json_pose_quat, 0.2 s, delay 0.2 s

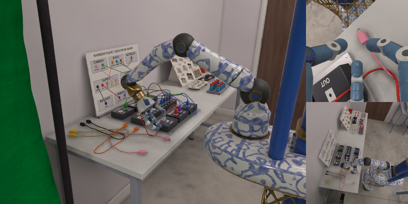R 437 89 869, -69 -2 -73, 69 28 -66, 31, tips 0 -23 147, 20 11 147, -20 12 146. Base. Camera -92 1018 1375, 49 -80 -34, -85 -52 0
{"arm": {"position": [0.437, 0.089, 0.869], "rotation": [0.289, -0.554, -0.746, 0.230], "gripper": 0.031, "thumb": [0.000, -0.023, 0.147], "index": [0.020, 0.011, 0.147], "middle": [-0.020, 0.012, 0.146]}, "base": [0.000, 0.000, 0.000]}

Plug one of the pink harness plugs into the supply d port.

{"arm": {"position": [0.449, 0.089, 0.864], "rotation": [0.326, -0.630, -0.633, 0.311], "gripper": 0.030}}
